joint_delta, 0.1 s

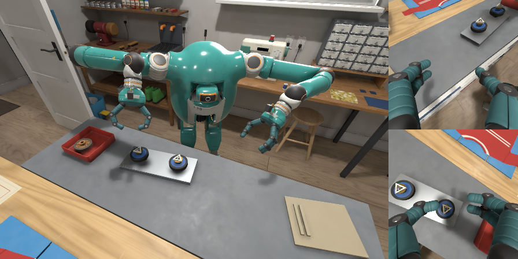R joints 76 101 -38 139 78 -82 143, 444 -314 190, 59 -10 -80, 12 -97 21, 47, tips 0 -33 130, 12 31 131, -12 31 131. L joints 58 83 -34 127 -87 43 -102, 469 138 134, 40 -68 -61, -90 -41 -13, 85, tips 0 52 146, 12 -50 147, -12 -51 147. Torso joints 446. Base. Camera 964 -127 617, -76 6 -64, 7 100 1

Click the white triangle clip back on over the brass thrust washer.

done
